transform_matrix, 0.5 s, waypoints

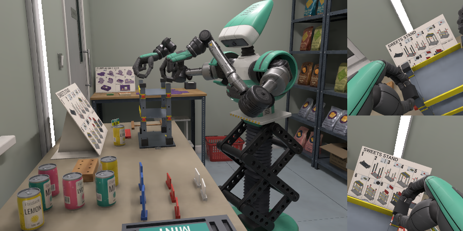R 557 -174 1125, 34 33 -88, 92 -30 24, 22, tips 16 28 124, 24 65 125, 7 65 125, -10 43 56, -22 42 50. L 509 69 1125, 19 -25 -95, -95 21 -24, 22, tips 15 -28 124, 23 -65 125, 7 -65 125, -10 -43 56, -22 -41 51. Base. Camera 1006 1285 1229, -38 -90 -20, -92 39 -2
right matrix: 0.186 0.923 0.337 0.557 0.895 -0.301 0.329 -0.174 0.405 0.241 -0.882 1.125; gripper: 0.022; thumb: 0.016 0.028 0.124; index: 0.024 0.065 0.125; middle: 0.007 0.065 0.125; ring: -0.010 0.043 0.056; little: -0.022 0.042 0.050
left matrix: -0.264 -0.946 0.187 0.509 -0.944 0.214 -0.252 0.069 0.198 -0.243 -0.950 1.125; gripper: 0.022; thumb: 0.015 -0.028 0.124; index: 0.023 -0.065 0.125; middle: 0.007 -0.065 0.125; ring: -0.010 -0.043 0.056; little: -0.022 -0.041 0.051
base: 0.000 0.000 0.000

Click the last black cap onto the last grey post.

right matrix: 0.198 0.922 0.334 0.556 0.896 -0.308 0.321 -0.177 0.398 0.235 -0.886 1.121; gripper: 0.006; thumb: 0.018 0.049 0.118; index: 0.022 0.054 0.122; middle: 0.006 0.056 0.122; ring: -0.010 0.043 0.055
left matrix: -0.265 -0.946 0.187 0.509 -0.944 0.214 -0.253 0.069 0.199 -0.243 -0.949 1.120; gripper: 0.007; thumb: 0.017 -0.048 0.118; index: 0.022 -0.054 0.122; middle: 0.006 -0.056 0.121; little: -0.021 -0.041 0.052
